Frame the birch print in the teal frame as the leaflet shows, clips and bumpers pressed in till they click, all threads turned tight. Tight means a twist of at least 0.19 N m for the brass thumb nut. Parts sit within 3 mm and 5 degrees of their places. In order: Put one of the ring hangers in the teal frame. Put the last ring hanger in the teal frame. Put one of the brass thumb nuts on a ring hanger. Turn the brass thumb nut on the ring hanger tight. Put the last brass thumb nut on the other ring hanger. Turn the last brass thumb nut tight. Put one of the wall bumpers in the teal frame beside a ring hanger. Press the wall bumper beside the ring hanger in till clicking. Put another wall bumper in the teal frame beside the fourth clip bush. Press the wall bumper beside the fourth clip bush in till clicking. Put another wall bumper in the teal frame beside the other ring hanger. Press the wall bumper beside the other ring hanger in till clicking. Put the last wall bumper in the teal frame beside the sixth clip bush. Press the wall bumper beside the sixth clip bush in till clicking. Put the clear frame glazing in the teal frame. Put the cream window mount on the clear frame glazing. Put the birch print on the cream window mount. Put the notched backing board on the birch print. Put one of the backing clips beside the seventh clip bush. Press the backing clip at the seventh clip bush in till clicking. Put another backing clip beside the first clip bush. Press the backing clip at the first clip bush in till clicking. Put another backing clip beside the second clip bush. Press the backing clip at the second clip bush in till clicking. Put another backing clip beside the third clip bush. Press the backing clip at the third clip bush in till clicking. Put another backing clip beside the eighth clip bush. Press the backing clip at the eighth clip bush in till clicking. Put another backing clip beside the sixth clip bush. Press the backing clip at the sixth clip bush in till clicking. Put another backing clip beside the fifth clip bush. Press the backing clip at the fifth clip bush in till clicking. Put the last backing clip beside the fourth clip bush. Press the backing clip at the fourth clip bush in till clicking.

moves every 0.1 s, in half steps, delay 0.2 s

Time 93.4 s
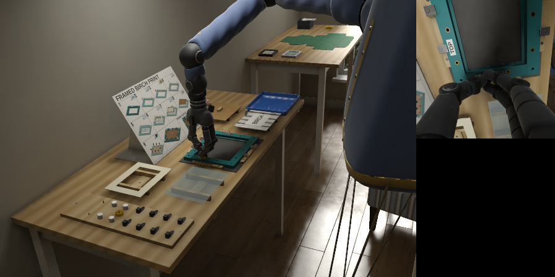C525 R484679609501600500570499429000t500492676i515504677m485505677e555546673

R504506500500598500500e513520508
R504506500502598499500
R506506498502596499500
R506504498503596501500t500503499
R506506498503598501500
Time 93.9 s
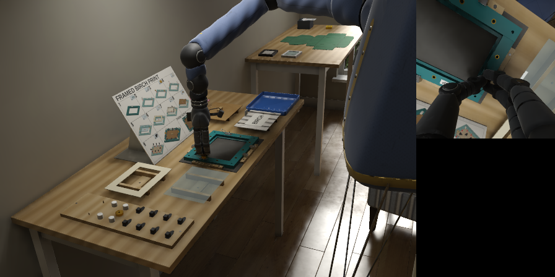C525 R485679609501600500487500401000t500492676i515504677m485505677e557550674

R507506496502598499500e504510502
R507506496502598499500e504510502
R507506496502596499500t500502499e503516501
R506506494500596500500e507516503
R506506494500598500500
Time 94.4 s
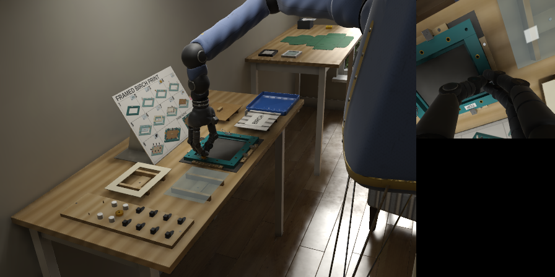C525 R485679609500600501415500448000t500492676i515504677m485505677e559553675

R505504492500598500500
R503506491501598497500t500503499
R503506493501590497500e499518498
R503506493500556500500
R504506495500522500500
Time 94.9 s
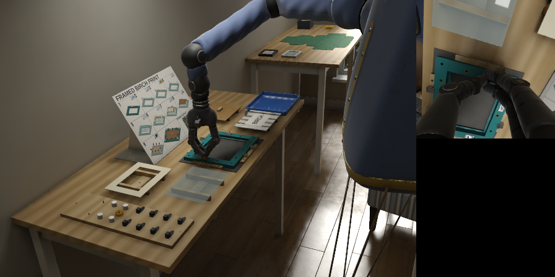C525 R486679608501600500406501534000t500492676i515504677m485505677e560557675

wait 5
R502504496
R502500496
R502496496500494500500
R503494498498462501500
R503496501498426501500t500502500e504488502
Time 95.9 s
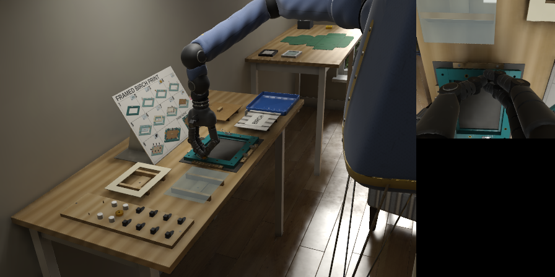C525 R486679608501600500413500548000t500492676i515505677m485505677e560558675

R502496503500408500500t500501500
R501496502500404500500
R501498502500404500500i500501500m500501500e500492500
R499498503498404501500m500501500
R498496501498404501500m500500499e500488500
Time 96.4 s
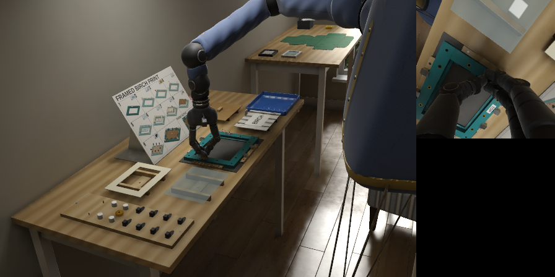C525 R486679608501600500401501485000t500492677i515505678m485506678e560555675

R500496500500404500500i500499500m500499500
R498496501500404500500m500499500e493488497
R497498499500404500500
R496498498500406500500e493488500
R496498498500406500500
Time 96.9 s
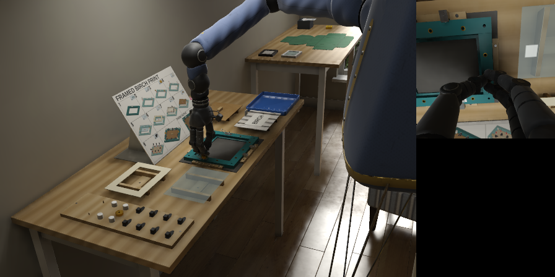C525 R485679609500600500451500413000t500492677i515506678m485506678e559552675

R496496498500404500500e493488497
R498496497498404501500
R500502496498430501500
R501510497500470500500
R502510499502518499500
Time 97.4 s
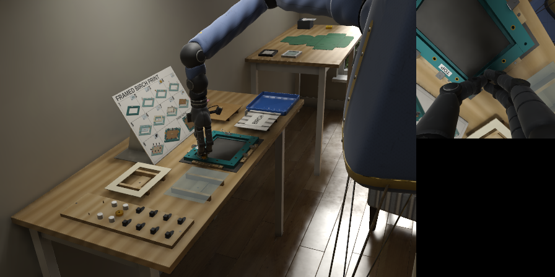C525 R484678609500600500539500408000t500492677i515506678m485506678e557548674

R504510500502564499500e502514503
R506510501500590500500e509516506
R506510501500598500500e509518506
R507510500502598499500
R506510498502598499500t500502499
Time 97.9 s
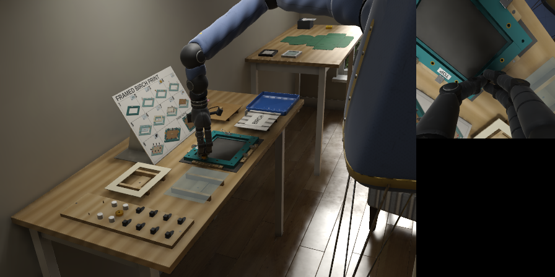C525 R484679609501600500514500401000t500492677i515504677m485505677e557549674

R508510497502598499500t500504498i500499500m500499500e507522503
R508508497502598499500t500507497i500497499m500496499e507518503
R507508496502600499500t500509496i500496498m500495498e503518501
R508508495502600499500t500511495i500493498m500491498
R507508493502598499500
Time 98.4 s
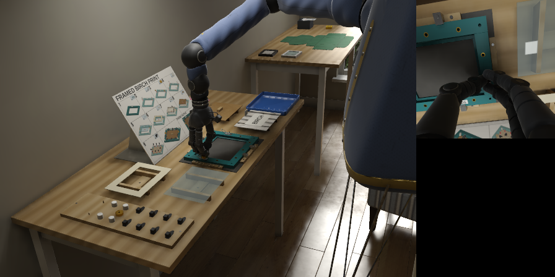C525 R485679609500600500431500428000t500492676i515503677m485505676e559553675

R507508493502598499500i500494498e503520501
R507510493502600499500m500492497e503520501
R506510491499600498500e502522499
R505510492499586498500e503516501
R505510492499550498500e503514501
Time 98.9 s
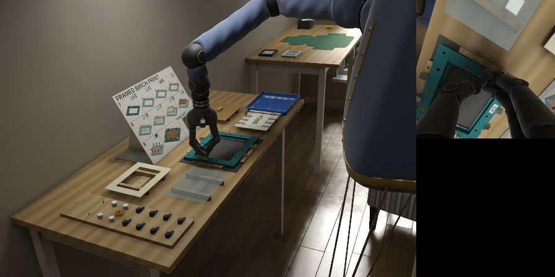C525 R486679608500600501401500511000t500492676i515502677m485504677e560557675

R503508493
hold
hold
R504498495t500510495i500496498m500493498
R504490495500496500500t500502498i500503500m500501500
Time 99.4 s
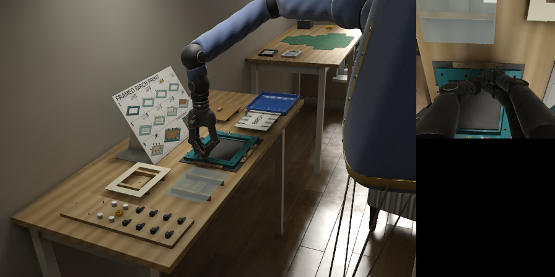C525 R486679608501600500412500548000t500493676i515502676m485503676e560558675

R501490497500462500500t500490500i500513501m500513501
R498492501498426501500t500484501i500519501m500518501
R498496501498410501500t500485501m500516501e500490500
R500496500498406501500
R500496500500406500500e497486499
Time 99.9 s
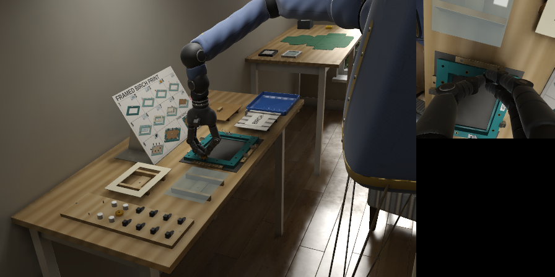C525 R485678608501600500402501521006t500485676i515513677m485513677e560557675

R503498501500406500500m500502500
R500498500500406500500
R499498498498406501500e497488499
R499498498498406501500
R501496497500406500500
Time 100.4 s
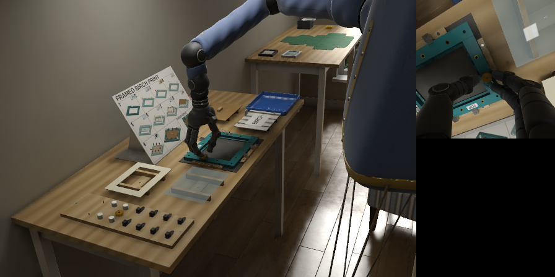C525 R485678609501600500422501437024t500476676i515522678m485522678e559554675

R501496497500406500500e493488497
R501498497500406500500
R498496497498406501500
R501498497500406500500e497490499
R499496498500406500500
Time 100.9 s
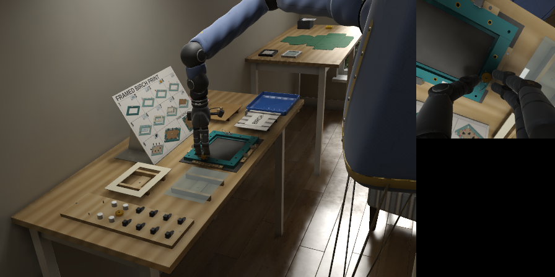C525 R485678609501600500500500400024t500476676i515523678m485523678e558550674

R500496496500406500500e493484497
R501496497498406501500
R500498496498406501500
R502500496500406500500e492488495
R501496497500406500500
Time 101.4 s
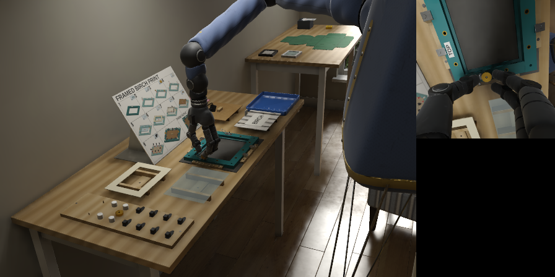C525 R484678608500600500578500438024t500476676i515523678m485523678e556546673

R500496496498406501500
R501498494498406501500e495488496
R504498495500406500500
R502496496500406500500
R502496496498406501500e494486494
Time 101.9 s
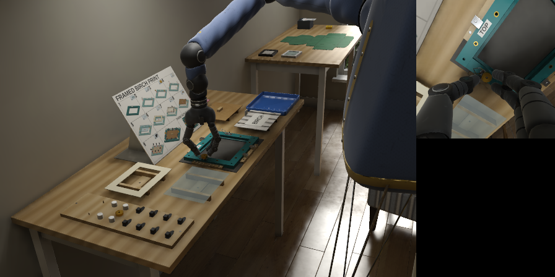C525 R484678608500600500598500522024t500476676i515523678m485523678e554542672

R504498495498406501500
R502496496500430500500
R502496499500470500500
R501496497500494500500
hold
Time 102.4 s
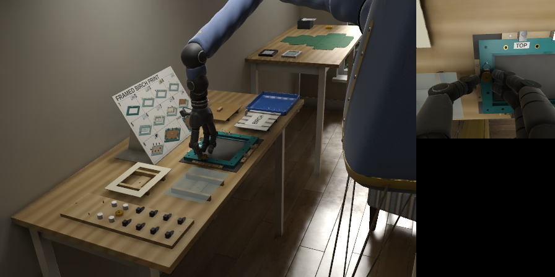C525 R484678608501600500550499586024t500476676i515523678m485523678e552538671

hold
R502502496500496500500
R502508496500490500500
R501510497500490500500e503526505
R501508497e507532507
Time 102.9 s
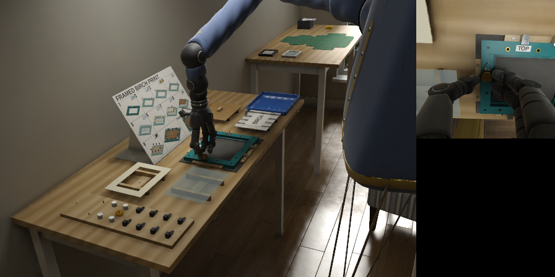C525 R484679607501600500547500588024t500476676i515523678m485523678e552538671

R502508499e506524506
R502506499
hold
R502498496
hold
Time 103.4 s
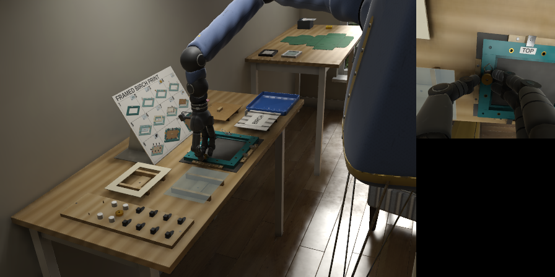C525 R484681608501600500543500590024t500476676i515523678m485523678e552543671

hold
Rt500501500
Rt500505500i500496500m500495500
hold
Rt500505500i500496500
Rt500500501i500500501m500495500
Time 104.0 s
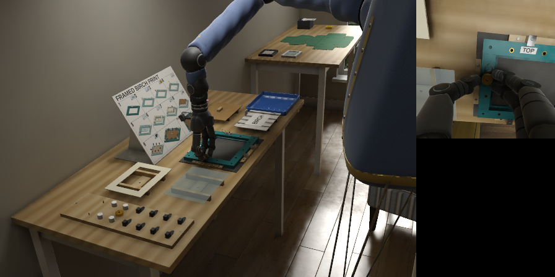C525 R484682607501600500543500590019t500479677i515521678m485521678e552543671

Rt500507497i500494498m500495498
Rt500521491i500484494m500485494
Rt500525488i500480492m500482492
hold
Rt500523489i500479492m500484494
Rm500488496
Ri500479491
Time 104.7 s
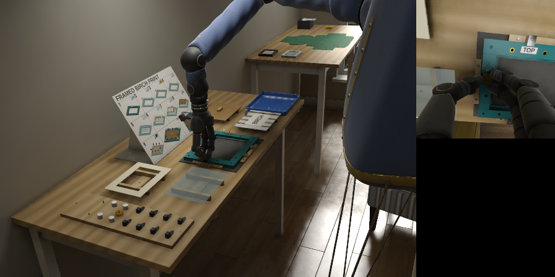C525 R484682607501600500543500590010t500484676i515519678m485513676e552543671

Rt500526486i500476489m500486494
R500498500501512502500t500529484i500473488m500483493
R498498501501528502500t500532482i500471486m500481491
R498502501500540500500t500525486i500474488m500480490
R498504501500544500500m500481490
R498504501500544500500t500523487m500480490
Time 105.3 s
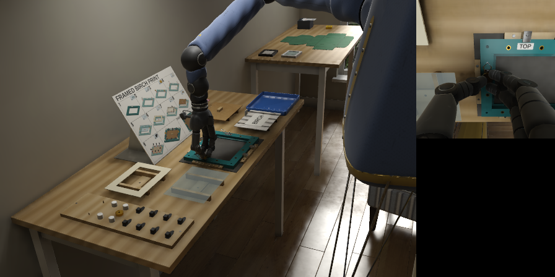C525 R484681607500600500554500584000t500491672i515515677m485511676e553543672

R500504500501546502500i500476489e503510501
R500504500503546501500
R498504501502544499500
R498504501500538500500
R500504500500528500500
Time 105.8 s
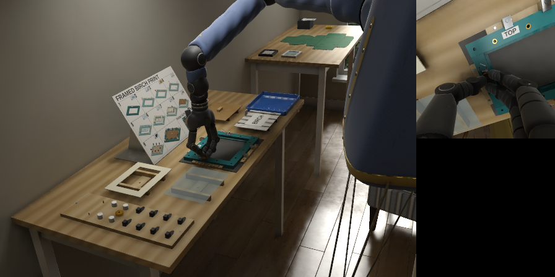C525 R484681607500600500583500556000t500491672i515515677m485510676e554545672

R500504500500520500500
R500504500503516501500
R500504500503516501500
R500504500500518500500
R500504500500514500500
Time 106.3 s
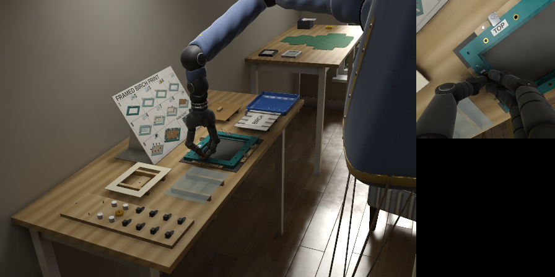C525 R484681608500600500593500538000t500491672i515515677m485511676e555546673

hold
hold
R501498497500500500500
hold
hold
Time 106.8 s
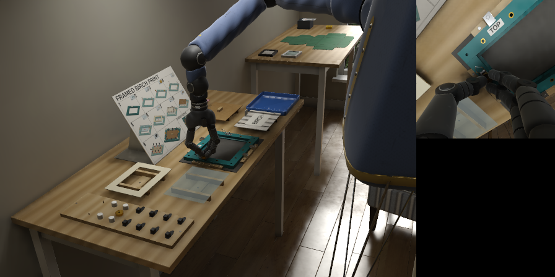C525 R484681608500600500595500532000t500492672i515514677m485511676e555547673

hold
R502496496500500500500
hold
hold
hold
R501496497500500500500
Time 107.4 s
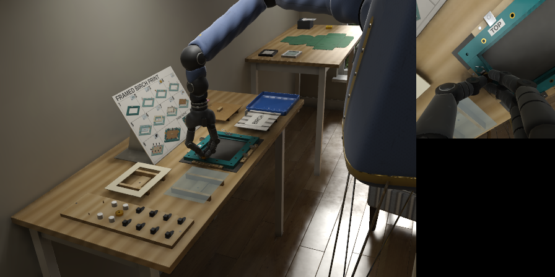C525 R484681608500600499594500533000t500492672i515514677m485511676e555547673

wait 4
Rt500520488i500480490m500482490
Rt500506496i500492495m500494496
Rt500488503i500505500m500508501
Rt500482504i500510501m500513502
Rt500479505i500512502m500516502
R503498498t500487503i500508502m500509502
Rt500497501i500503501
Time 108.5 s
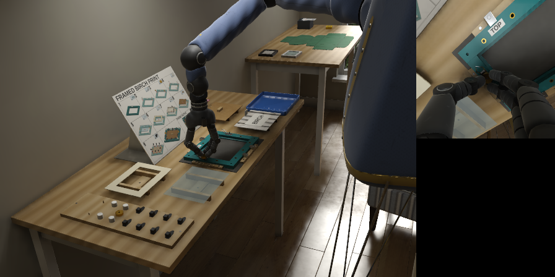C525 R484680608500600499594500533011t500484674i515518676m485517677e555547673

Rm500499500
R502496499500502500500m500499500
R502492499502504499500
R499484498503504501500
R500474496
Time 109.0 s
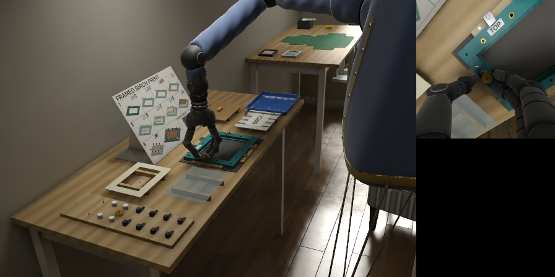C525 R484680608500600499595500532030t500473677i515525678m485525678e556547673

R494462487500504500500
R480452473500510500500
R461458447500516500500
R441478419502524499500e419498452
R425494403502532499500e397502433
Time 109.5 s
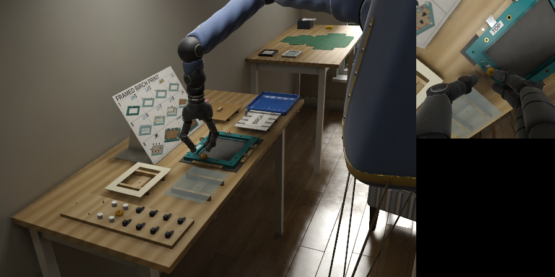C525 R481671604499600500597501526030t500473677i515525678m485525678e554544672

R420498395500534500500
R420498395500534500500
R424498397500534500500
R424496397500534500500e413514418
R423496395501532502500
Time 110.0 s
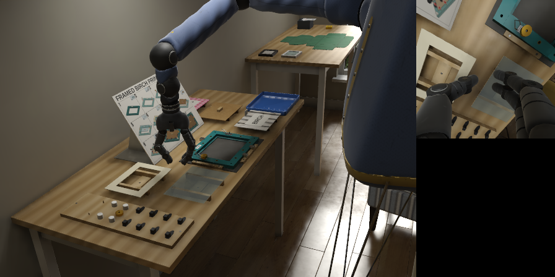C525 R459670577501600500600499496030t500473677i515525678m485525678e528545654

R421496396501532502500
R423498395499534503500
R423500395501534502500e426486393
R421500396501534502500e428482385
R423506400501532502500e438514390
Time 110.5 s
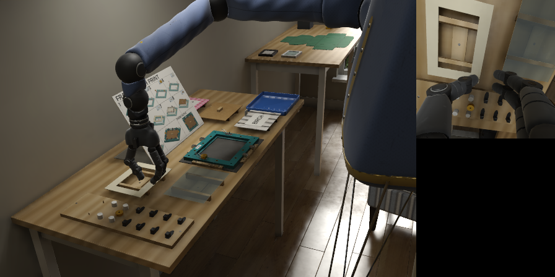C525 R438671549501600500593499464030t500473677i515525678m485525678e506549629

R433528408499530503500e450542401
R448536427499522503500
R467526457499514503500
R485514481
hold
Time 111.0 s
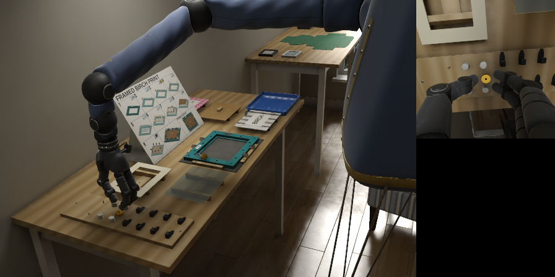C525 R419676526501600500581499441030t500473677i515525678m485525678e490552600

R503498498501500502500
hold
hold
R502508499
R504518500
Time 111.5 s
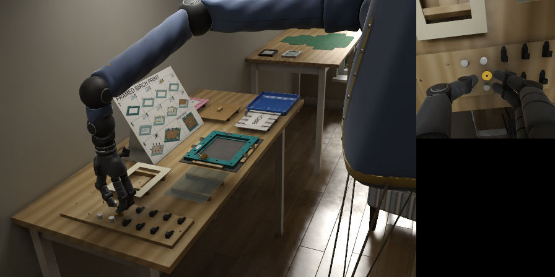C525 R418678525500600500580500440030t500473677i515525678m485525678e489554597

R504520500
R503516498
R503510498
R501506497
R501502497
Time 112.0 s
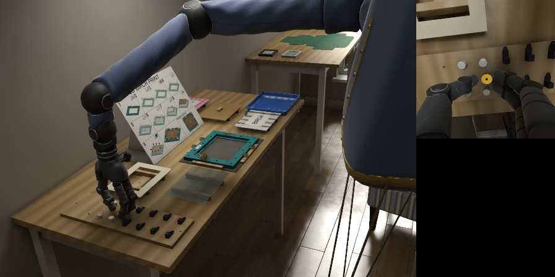C525 R419682525500600500580500440030t500473677i515525678m485525678e489557597

hold
hold
Rt500505500i500495500m500495500
Rt500506500m500494500
Rt500506500i500494500m500494500
Rt500506500i500494500m500494500
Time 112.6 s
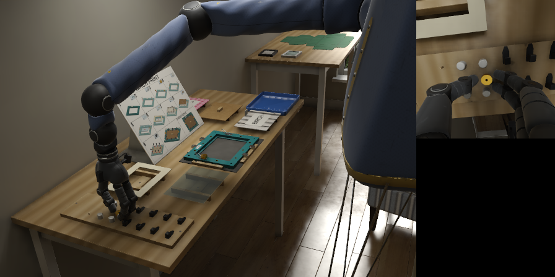C525 R419683525500600500580500440028t500474677i515525678m485524678e489557597

Rt500506500i500494500m500494500
Rt500501500i500494500m500499500
Rt500503499i500498499m500497499
Rt500506497i500497498m500495497
Rt500507497
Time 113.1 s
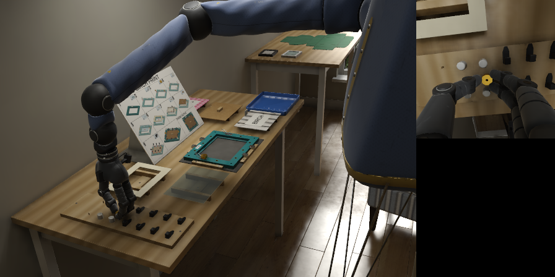C525 R419683525500600500580500440015t500481678i515517679m485518679e489557597

Rt500508497i500496498m500494498
hold
R502494499
R502488499
R502478499
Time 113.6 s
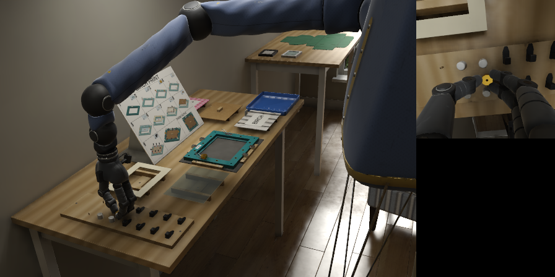C525 R419683525500600500580500440013t500482677i515517678m485517678e489557597

R504468500
R512448511500496500500e503460515
R524436530500488500500e511426531
R542448561500478500500e525430557
R560474585499468498500e540456584
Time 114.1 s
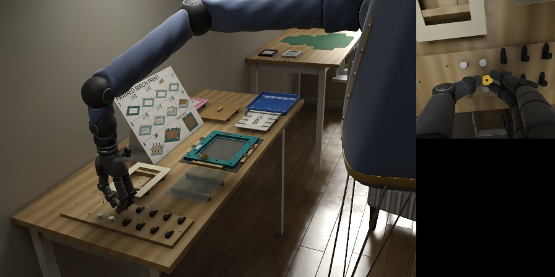C525 R420676526500600500581500441013t500482677i515517678m485517678e490552599

R570490600499464498500
R569492603499462498500
R574502600501462497500
R569498596500464500500e563496590
R570496598500464500500e569500591
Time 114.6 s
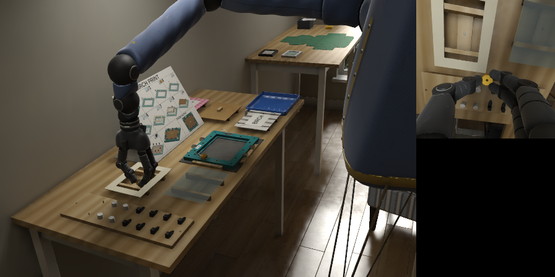C525 R435669549500600500594500467013t500482677i515517678m485517678e501538622

R572496601501462497500e574490588
R572496604501462497500e577484582
R573500603501462497500e579490578
R571494602500462500500e585486576
R572498601500462500500e586490571
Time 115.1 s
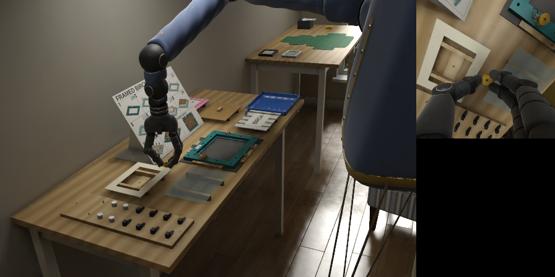C525 R454670577500600500600500502013t500482677i515517678m485517678e521535647

R572498601500462500500e591490567
R571496602500462500500
R571498602502462499500
R571496602502462499500
R572496601502462499500e602498551
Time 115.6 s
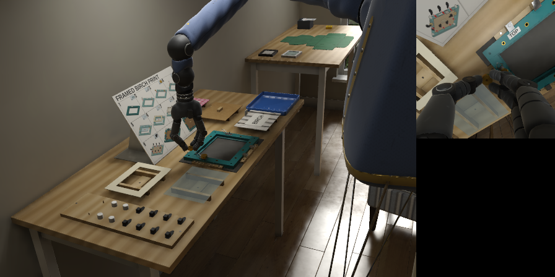C525 R474670606499600499593501538013t500482677i515517678m485517678e547531667

R572496601500460500500e606496546
R571496602500460500500e604504540
R571498602502462499500e604506535
R567500597502464499500e604516533
R564504592502466499500e605546530
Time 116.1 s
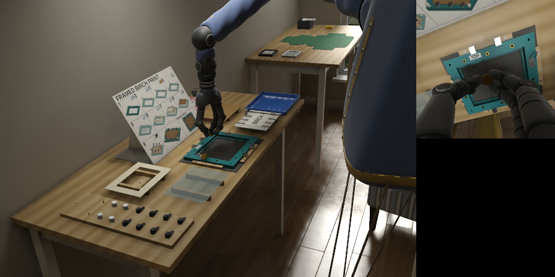C525 R494669635500600499573501569013t500482677i515517678m485517678e577531681

R553514575502472499500e592564524
R541532552500478500500e558556512
R520530527e528534506
R507520507503496501500e506524501
R502508499
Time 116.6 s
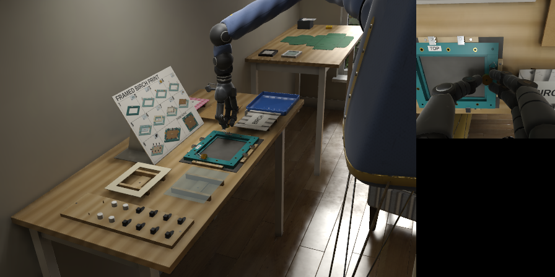C525 R509674657500600499550501587013t500482677i515517678m485517678e602541688

hold
hold
hold
hold
R502500496500506500500
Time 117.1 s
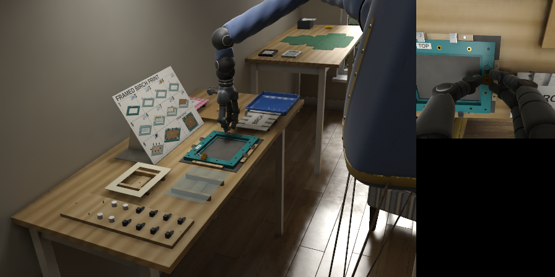C525 R510677659500600500548500588013t500482677i515517678m485517678e603544688

R505504497499512498500
R505504497
R503502498500504500500
R502502496
R502502496
